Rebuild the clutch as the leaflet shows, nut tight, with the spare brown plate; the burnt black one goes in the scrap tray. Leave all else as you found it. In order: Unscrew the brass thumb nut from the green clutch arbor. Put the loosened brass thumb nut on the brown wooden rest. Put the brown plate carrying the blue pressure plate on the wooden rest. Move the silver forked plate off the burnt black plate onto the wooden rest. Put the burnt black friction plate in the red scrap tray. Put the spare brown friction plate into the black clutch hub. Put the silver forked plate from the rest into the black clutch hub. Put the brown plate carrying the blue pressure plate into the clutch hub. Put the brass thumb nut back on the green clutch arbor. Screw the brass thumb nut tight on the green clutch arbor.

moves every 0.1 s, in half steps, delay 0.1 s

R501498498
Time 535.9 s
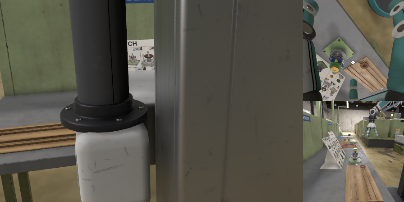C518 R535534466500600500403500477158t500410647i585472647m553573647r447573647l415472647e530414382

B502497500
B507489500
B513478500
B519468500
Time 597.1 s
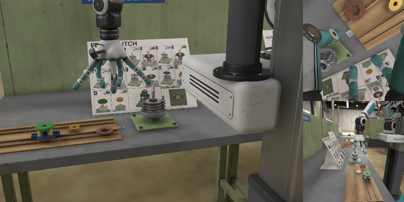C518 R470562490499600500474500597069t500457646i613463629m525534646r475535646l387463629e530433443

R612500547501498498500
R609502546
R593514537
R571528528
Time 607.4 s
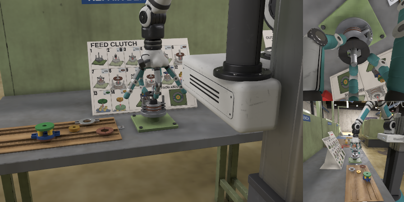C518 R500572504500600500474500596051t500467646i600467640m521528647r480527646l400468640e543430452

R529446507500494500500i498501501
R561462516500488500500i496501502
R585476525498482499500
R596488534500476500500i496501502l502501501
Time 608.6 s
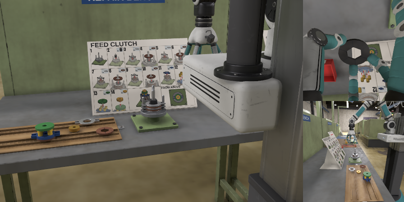C518 R547557527500600499430500571051t500467646i590471645m520528646r480527646l409470644e565425454

R575498576503462499500
R570498578503462499500
R565500580501464498500
R561504585501464498500
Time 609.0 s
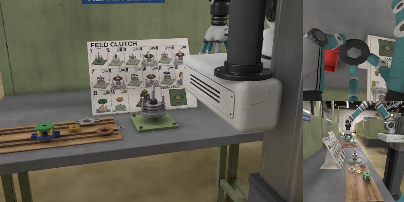C518 R563557544500600500412500548051t500467646i590471645m520528646r480527646l409470644e571431464

R555508589502464501500
R550514589502464501500
R546524590503466499500
R540532589503468499500
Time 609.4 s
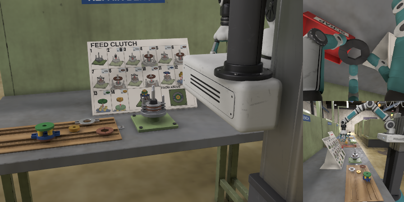C518 R575559563500600499403500522051t500467646i590471645m520528646r480527646l409470644e576443477

R535544585502470501500
R528560576502472501500
R520574562503476499500
R514586545503478499500
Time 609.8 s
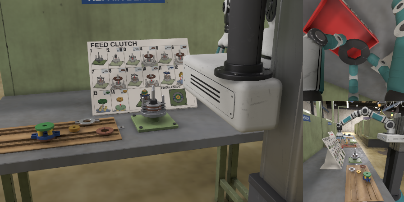C518 R583569582499600499400499499051t500467646i590471645m520528646r480527646l409470644e579463490

R507588526503482499500
R502582512502490501500
R499566502
R499550497
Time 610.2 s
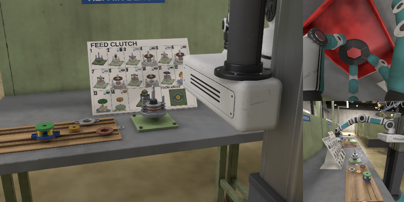C518 R585585589500600499401500486051t500467646i590471645m520528646r480527646l409470644e580483496

R499532497503500499500
R499520497i499500500r505495498
R501510498
R501502498
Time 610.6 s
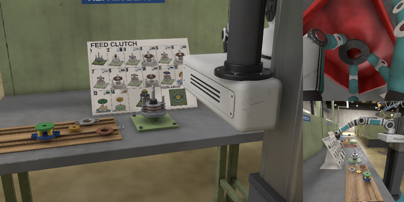C518 R585596589500600500401500485051t500467646i589471645m520528646r480527646l409470645e580489497

hold
hold
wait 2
R500500496
hold
